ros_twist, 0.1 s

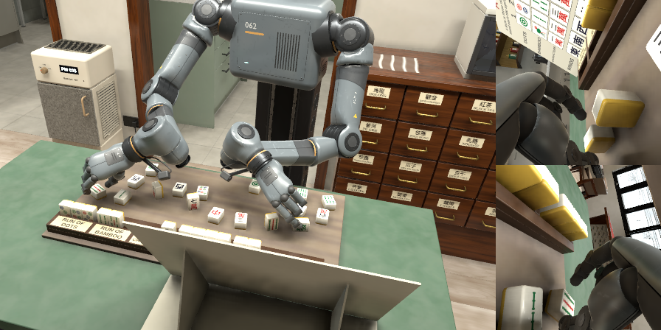R 622 -270 46, -17 -56 -81, 85 -50 17, 23, tips 17 19 123, 26 74 124, 6 44 74, -13 40 67. L 528 222 52, -23 64 -73, -84 -51 -18, 26, tips 16 -17 124, 26 -75 125, 6 -44 75, -13 -40 66. Base. Camera 1302 377 675, -79 -29 -53, -37 93 5

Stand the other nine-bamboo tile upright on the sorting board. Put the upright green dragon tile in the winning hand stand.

right_twist: {linear: {x: 0.000, y: -0.001, z: -0.037}, angular: {x: 0.00, y: 0.00, z: 0.00}}
right_gripper: {position: 0.011}
right_thumb: {thumb_x: 0.000, thumb_y: -0.028, thumb_z: 0.000}
right_index: {index_x: 0.003, index_y: 0.025, index_z: 0.000}
right_middle: {middle_x: 0.000, middle_y: 0.000, middle_z: 0.000}
right_ring: {ring_x: 0.000, ring_y: 0.000, ring_z: 0.000}
left_twist: {linear: {x: 0.000, y: 0.005, z: -0.044}, angular: {x: 0.00, y: 0.01, z: 0.03}}
left_gripper: {position: 0.009}
left_thumb: {thumb_x: 0.005, thumb_y: -0.025, thumb_z: 0.000}
left_index: {index_x: -0.003, index_y: 0.032, index_z: 0.000}
left_middle: {middle_x: 0.000, middle_y: 0.000, middle_z: 0.000}
left_ring: {ring_x: 0.000, ring_y: 0.000, ring_z: 0.000}
cmd_vel: {linear: {x: 0.000, y: 0.000}, angular: {z: 0.00}}
